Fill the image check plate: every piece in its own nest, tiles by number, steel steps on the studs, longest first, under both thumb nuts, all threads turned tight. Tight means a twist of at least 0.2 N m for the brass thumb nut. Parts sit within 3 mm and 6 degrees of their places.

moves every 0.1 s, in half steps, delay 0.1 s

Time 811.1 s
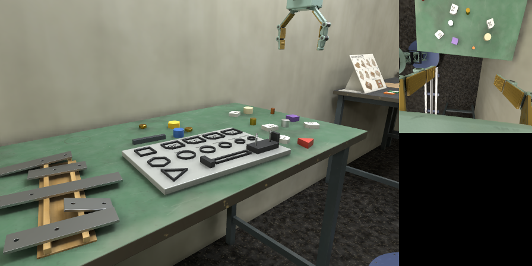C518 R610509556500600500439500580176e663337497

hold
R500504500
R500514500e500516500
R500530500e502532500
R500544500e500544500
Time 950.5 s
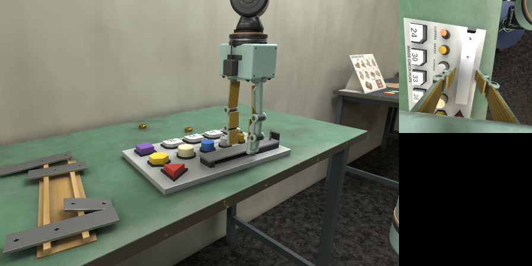C518 R531562418499600499556500417066e578369408

R479470498500486500500
R457468496500474500500
R429478493500456498500
R407488491500442498500
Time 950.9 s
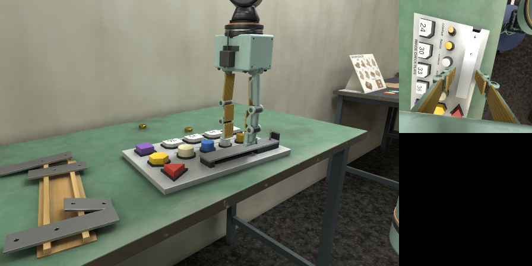C518 R527556418499600499564500423066e581367407

R390498488500432500500
R382500488500426502500
R378500488500424502500
R378502488498424502500
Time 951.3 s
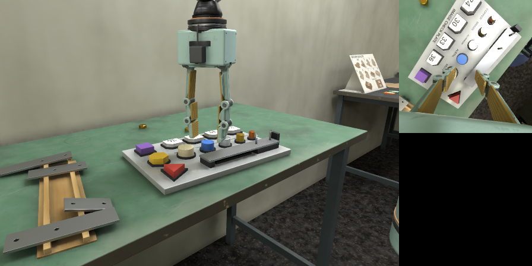C518 R505555415501600500593499462066e571374404

R378502488499424504500
R376502489499422506500
R377502486499422506500
R377502486499424506500
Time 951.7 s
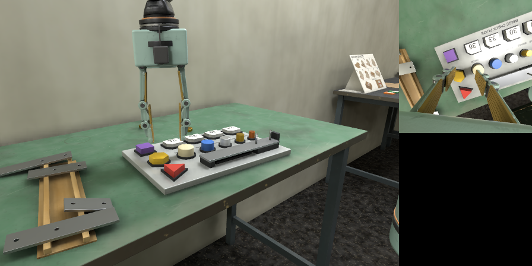C518 R478555413502600500598498519066e557384403

R377504486499424504500
R377502486499424504500
R376504489499424506500
R378502488499424506500
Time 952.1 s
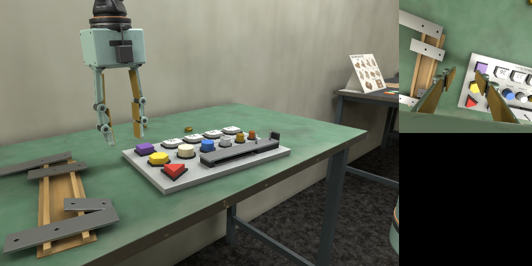C518 R452554410503600500572498570066e543398401

R376502489499424506500
R375504487499424506500
R378504488499424506500
R382506488499426506500
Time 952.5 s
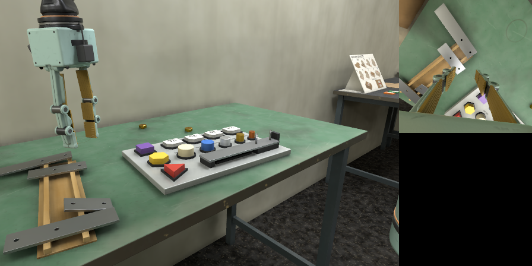C518 R426554408503600500522499597066e529416399

R392506488499434506500
R402506490499440506500
R421510492499452506500
R442522497499468506500
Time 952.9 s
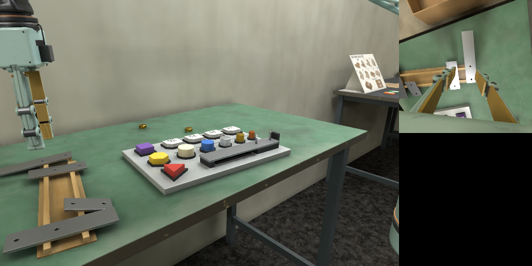C518 R404554405503600500472501596066e515440398

R465530498499482506500
R482532499499490506500
R492524500
R496514501
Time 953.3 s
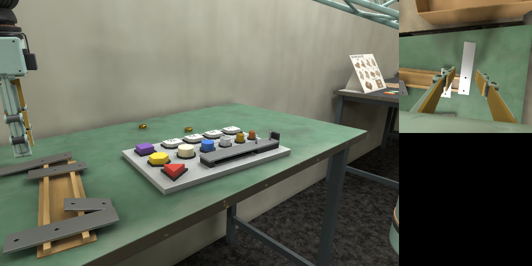C518 R395559405502600500455501589066e510453398

R498506500500500502500
hold
hold
hold
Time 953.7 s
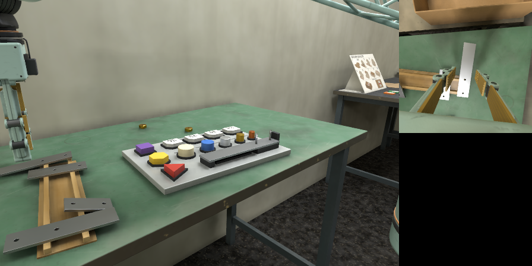C518 R395561405500600500455500589066e510453398

R498504500500500500492
R496510501500500502500
R496522501
R498528500
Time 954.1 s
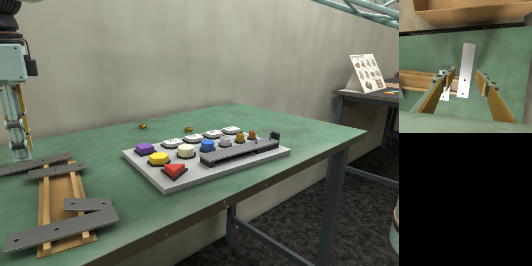C518 R395562405500600500455500589063e510453398

R498526500
R500518500
R500510500
hold
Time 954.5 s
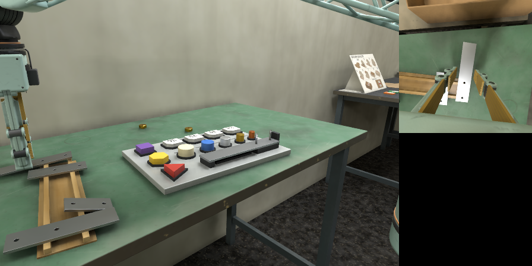C518 R394567405500600500455500589058e509455398

R500502500
hold
hold
R500500500500500500473
hold
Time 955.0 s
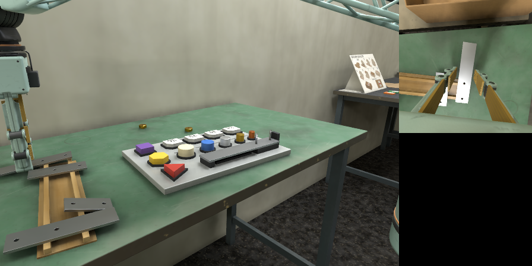C518 R394568405499600500455499589058e509455398

hold
hold
hold
hold
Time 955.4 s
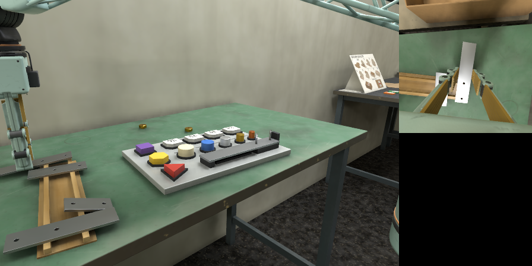C518 R394568405499600500455499589044e509455398

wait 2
R500496502
R500488502
R511470502
R525444501498498502500
R546428506
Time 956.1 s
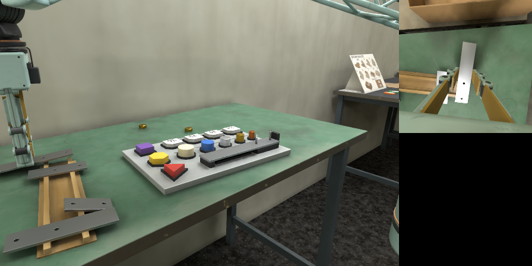C518 R396565405499600500455499589044e510453398

R567428508
R579438510500498498500
R593454509
R606466511499498496500
